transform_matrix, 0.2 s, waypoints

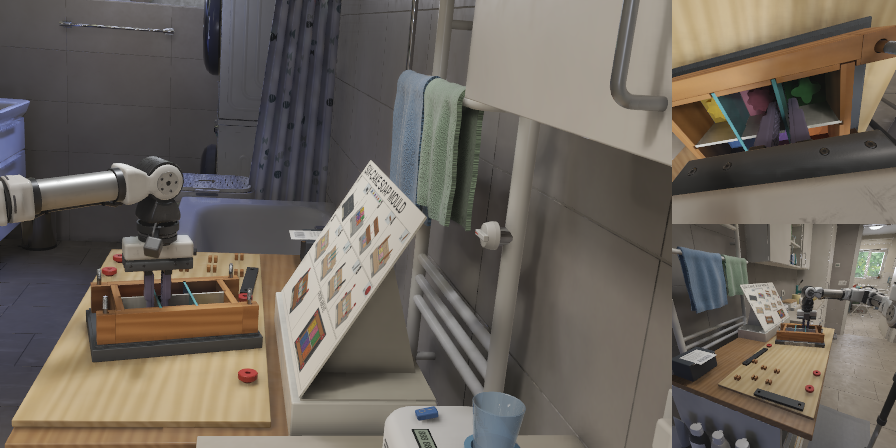R 644 -189 72, 0 1 -100, -97 -24 -1, 13. Camera 760 -1424 552, 14 96 -25, 99 -13 7
matrix: 0.238 -0.971 0.005 0.644 -0.971 -0.238 0.005 -0.189 -0.004 -0.006 -1.000 0.072; gripper: 0.013

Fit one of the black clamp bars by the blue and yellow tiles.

matrix: 0.238 -0.971 0.003 0.644 -0.971 -0.238 0.004 -0.188 -0.003 -0.004 -1.000 0.079; gripper: 0.040
